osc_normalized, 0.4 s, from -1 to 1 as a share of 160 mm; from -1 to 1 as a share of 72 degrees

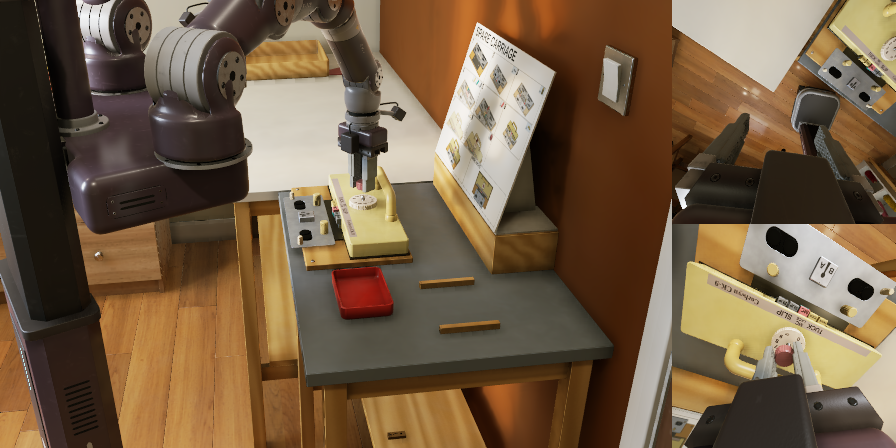R 494 85 97, 0 0 -100, -21 98 0, 26. L 335 361 279, 0 0 -100, 0 -100 0, 94. Base. Camera -260 -1066 688, 46 77 -45, 85 -52 -1

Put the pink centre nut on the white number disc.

[0.023, 0.031, -0.060, 0.002, 0.000, 0.037, 0.57, 0.000, 0.000, 0.000, 0.000, 0.000, 0.000, -1.00, 0.000, 0.000, 0.000]
